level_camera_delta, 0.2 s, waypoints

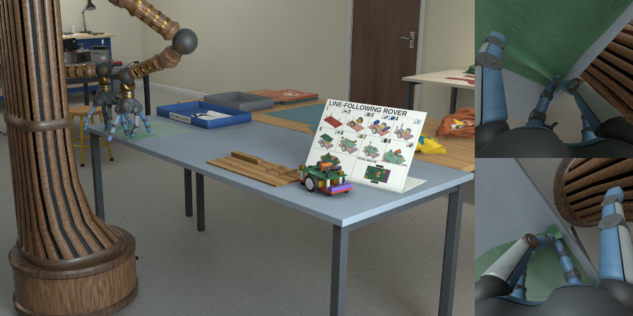R -517 663 2813, 0 100 0, -74 0 67, 0, tips 0 -9 179, 124 0 174, 0 8 180, -115 0 177. L -665 661 3009, 1 100 0, 46 -1 -89, 0, tips 0 9 181, 120 0 176, -1 -7 181, -116 0 177. Base. Camera 1467, 0 27 96, 100 1 0

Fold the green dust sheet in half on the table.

R501488500t500526483i505500496m500464471r500500499 L500489501500500501500t500470480i498500501m501539471r500500500 B500500500
